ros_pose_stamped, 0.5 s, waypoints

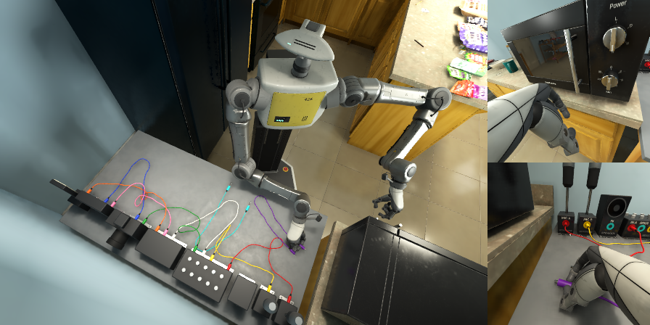R 627 51 5, 35 36 -86, 71 -70 0, 0, tips 18 40 122, 19 62 122, 7 47 75, -11 43 67. L 513 403 162, 10 -36 -93, -97 -26 0, 10, tips 17 -32 123, 18 -70 124, 7 -47 81, -11 -43 71. Base. Camera 795 -294 1229, -47 7 -88, 7 100 4
right_pose: {position: {x: 0.6269, y: 0.0515, z: 0.0047}, orientation: {x: -0.890, y: -0.373, z: -0.241, w: 0.101}}
right_gripper: {position: 0.0000}
right_thumb: {thumb_x: 0.0181, thumb_y: 0.0404, thumb_z: 0.1215}
right_index: {index_x: 0.0192, index_y: 0.0624, index_z: 0.1224}
right_middle: {middle_x: 0.0070, middle_y: 0.0470, middle_z: 0.0747}
right_ring: {ring_x: -0.0109, ring_y: 0.0433, ring_z: 0.0666}
left_pose: {position: {x: 0.5135, y: 0.4030, z: 0.1617}, orientation: {x: 0.779, y: -0.597, z: 0.152, w: 0.116}}
left_gripper: {position: 0.0103}
left_thumb: {thumb_x: 0.0165, thumb_y: -0.0316, thumb_z: 0.1225}
left_index: {index_x: 0.0178, index_y: -0.0698, index_z: 0.1238}
left_middle: {middle_x: 0.0069, middle_y: -0.0465, middle_z: 0.0806}
left_ring: {ring_x: -0.0106, ring_y: -0.0433, ring_z: 0.0712}
base: {forward: 0.0000, left: 0.0000, turn_left: 0.000}

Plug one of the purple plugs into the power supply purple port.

right_pose: {position: {x: 0.6240, y: 0.0365, z: 0.0458}, orientation: {x: -0.895, y: -0.361, z: -0.242, w: 0.098}}
right_thumb: {thumb_x: 0.0231, thumb_y: 0.0772, thumb_z: 0.0986}
right_index: {index_x: 0.0272, index_y: 0.0273, index_z: 0.0952}
right_middle: {middle_x: 0.0070, middle_y: 0.0470, middle_z: 0.0689}
right_ring: {ring_x: -0.0109, ring_y: 0.0444, ring_z: 0.0618}
left_pose: {position: {x: 0.5134, y: 0.4030, z: 0.1618}, orientation: {x: 0.779, y: -0.597, z: 0.152, w: 0.116}}
left_gripper: {position: 0.0107}
left_thumb: {thumb_x: 0.0166, thumb_y: -0.0314, thumb_z: 0.1225}
left_index: {index_x: 0.0174, index_y: -0.0698, index_z: 0.1237}
left_middle: {middle_x: 0.0069, middle_y: -0.0466, middle_z: 0.0807}
left_ring: {ring_x: -0.0105, ring_y: -0.0433, ring_z: 0.0713}
